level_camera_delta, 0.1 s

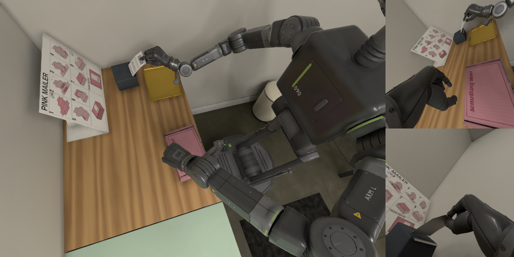R -212 714 725, -95 29 13, -28 -96 4, 0, tips 15 40 123, 19 50 125, 6 44 64, -10 41 57, -22 41 52. L -24 697 213, -10 99 8, 76 13 -64, 14, tips 15 -27 124, 15 -67 125, 6 -44 75, -10 -40 66, -22 -39 60. Base. Camera 1665, 5 90 43, 100 -6 0

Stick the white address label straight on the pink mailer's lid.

R501497500501500501500t503512496i500486494m500500499r499501499l500500500 L500500500500500500501t500500500i500499500m500500500r500500501l500500501 B500500500
